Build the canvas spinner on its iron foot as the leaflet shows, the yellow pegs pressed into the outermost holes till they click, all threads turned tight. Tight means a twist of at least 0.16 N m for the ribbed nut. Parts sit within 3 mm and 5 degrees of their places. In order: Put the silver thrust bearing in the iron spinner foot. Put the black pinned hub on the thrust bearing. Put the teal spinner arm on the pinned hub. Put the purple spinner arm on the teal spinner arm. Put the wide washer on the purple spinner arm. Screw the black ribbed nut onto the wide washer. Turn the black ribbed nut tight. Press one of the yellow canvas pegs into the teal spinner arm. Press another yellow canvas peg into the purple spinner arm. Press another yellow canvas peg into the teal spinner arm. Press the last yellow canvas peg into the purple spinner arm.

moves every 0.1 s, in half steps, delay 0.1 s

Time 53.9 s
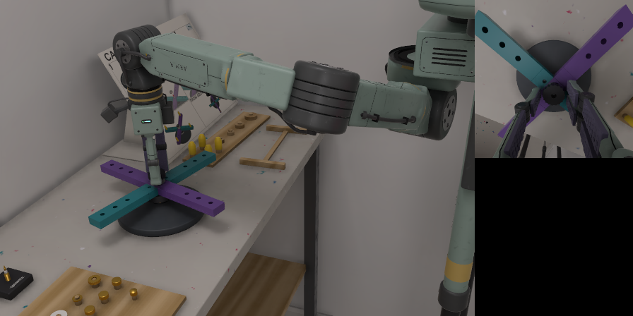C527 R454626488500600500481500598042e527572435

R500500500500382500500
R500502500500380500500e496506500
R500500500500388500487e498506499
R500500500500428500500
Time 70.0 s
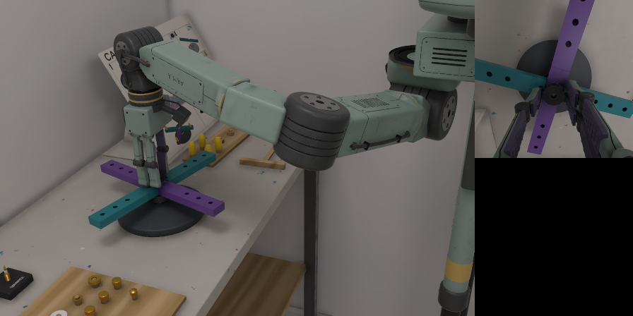C527 R454627488500600500468500405042e523584433

R500498500500386500500
R500498500502380501500
R500500500502380501500
R502500501500382500500e509470504
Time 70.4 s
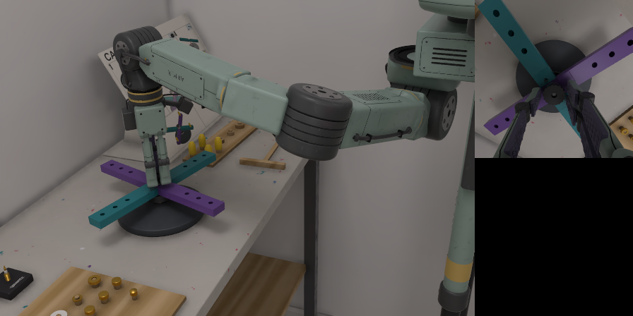C527 R454627488500600500551500414042e525579433

R500500500500382500500
R500500500500378500500
R501500498500382500500
R500500500500380500500e504488502
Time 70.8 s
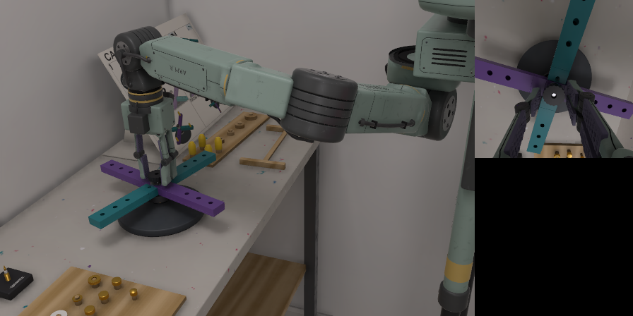C527 R454627488500600500596500473042e526574434

R500500500500382500500e500498500
R499500502500380500500e502496501
R500500500500380500500e498506499
R500498500499380502500
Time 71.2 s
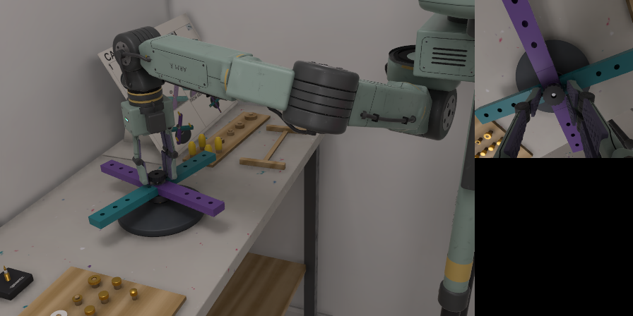C527 R454627488500600500581500559042e526572435

R500500500500380500500e500500500
R500500500500382500500e501502498
R498500499500382500500e498504499
R500500500500382500500e498504499
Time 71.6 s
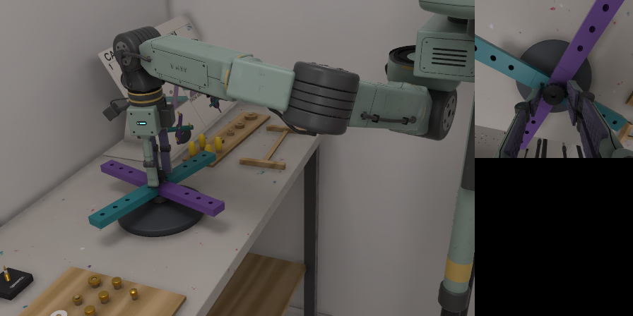C527 R454627488500600500504500600042e527572435

R500500500500380500500
R501500498500378500500e501502498
R501500498500380500500e501502498
R500502500500390500487
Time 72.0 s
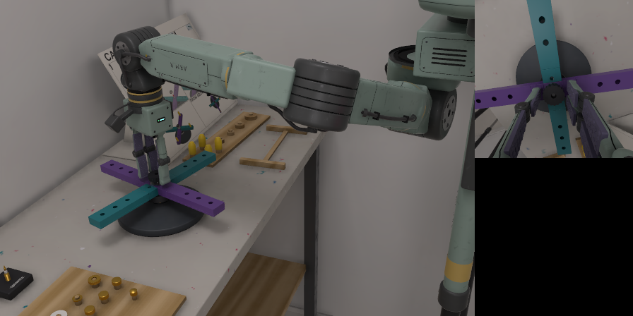C527 R454626488500600500425500566042e527572434

R499500502500430500500
R502498501500476500500
R500500500
hold
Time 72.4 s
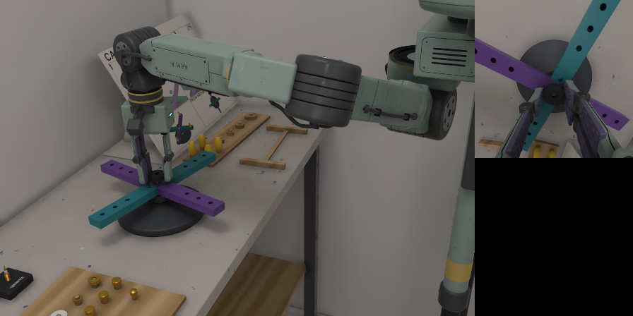C527 R454627488500600500402500518032e527570435

hold
R500500500500508500490
R500500500500550500490
R500500500500594500490
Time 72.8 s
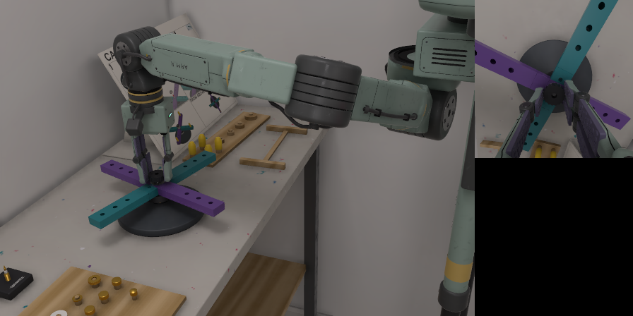C527 R454627488500600500405500532032e527571435

R500500500500618500500
R500500500500620500500
R500500500500618500500
R499500502500622500500
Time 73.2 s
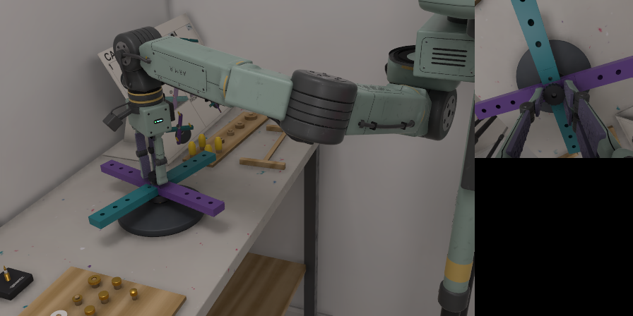C527 R454627488500600500464500593032e525577433

R499500502500620500500
R499500502500620500500
R500500500500622500500e489530499
R499500502500618500500e496510500
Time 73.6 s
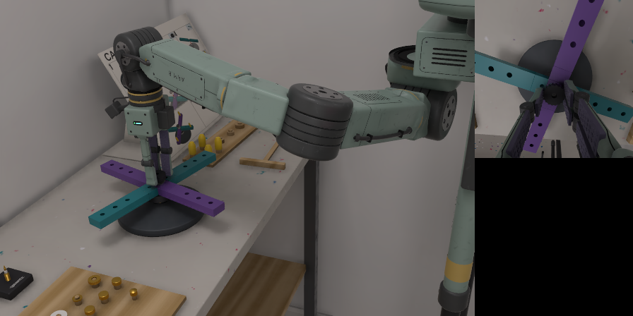C527 R454627488500600500542500591032e524581433

R499500502500618500500e502492501
R500500500500620500500
R502500501500618500500
R502500501500618500500e502492501
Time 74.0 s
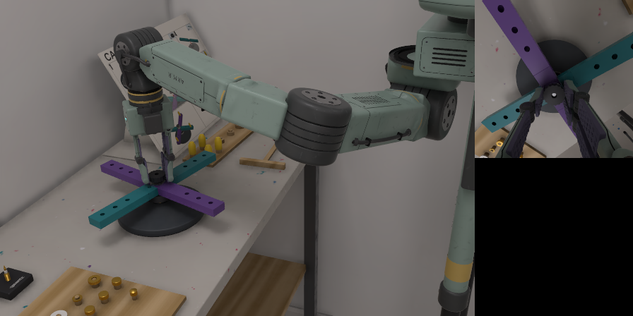C527 R454627488500600500597500524032e524583433

R502500501500618500500
R502500501500618500500
R502500501500620500500e499496502
R502500501500622500500e504488500
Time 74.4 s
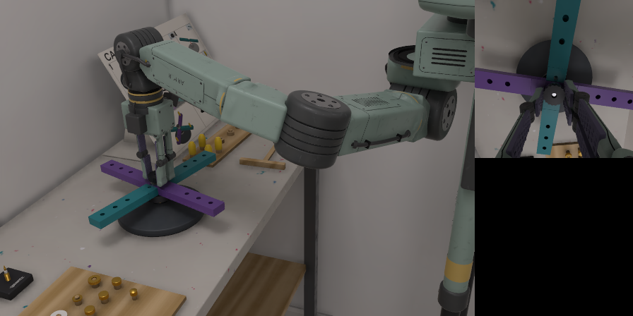C527 R454627488500600500580500440032e523584433

R500500500500620500500
R500500500498622499500
R500500500500618500500
R500500500500612500500
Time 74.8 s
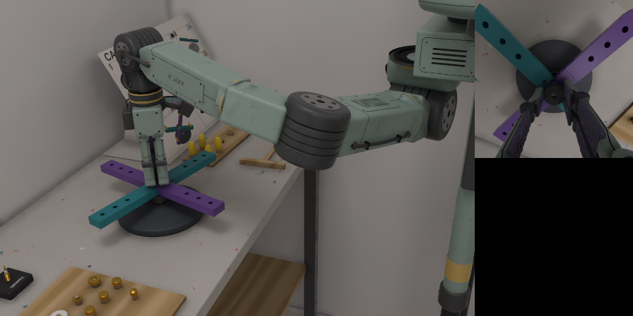C527 R454627488500600500504500400032e523584433

R501500498500574500500
R500500500500530500490
R500500500500508500490
R497500501500502500490
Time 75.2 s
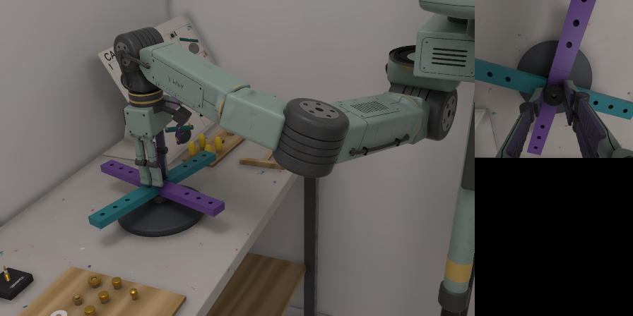C527 R454627488500600500462500408032e523587433

hold
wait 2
R499500502499502502516
hold
hold
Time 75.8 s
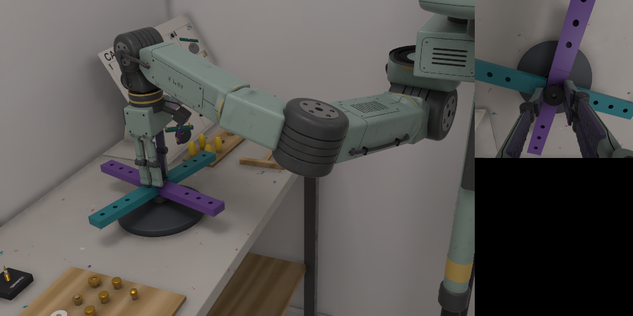C527 R454627488500600500462500408033e523587433

hold
hold
hold
R502486501
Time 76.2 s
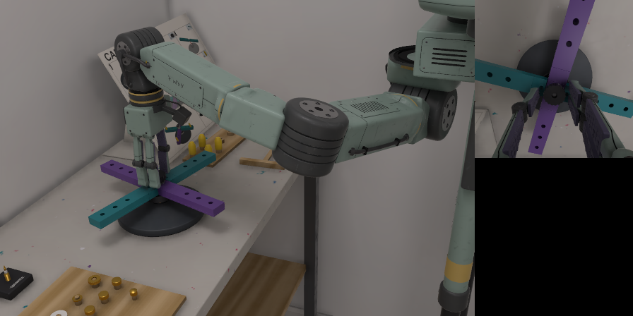C527 R454627488500600500461500408048e523587433

R504460506e505456509
R513452529500500500488e503440517
R525466557500502500500e493458523
R533492579500504500500e484486523
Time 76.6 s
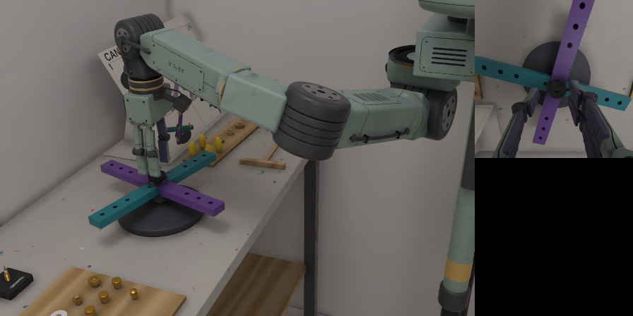C527 R456619492500600500461500408046e523578436

R535510587500504500500e479496525
R540518587501504498500e475500528
R540522587501506498500e474500530
R537522588
